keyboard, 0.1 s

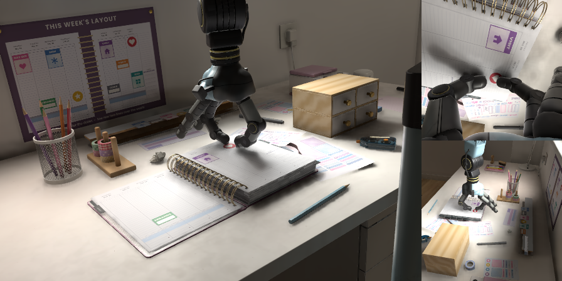R 17 326 826, 0 100 0, -76 0 65, 18, tips 0 -22 158, 30 125 157, 0 19 160, -30 124 157. Base. Camera 361, -3 36 93, 100 9 0

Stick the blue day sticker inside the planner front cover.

> a5 w5 i1 j1
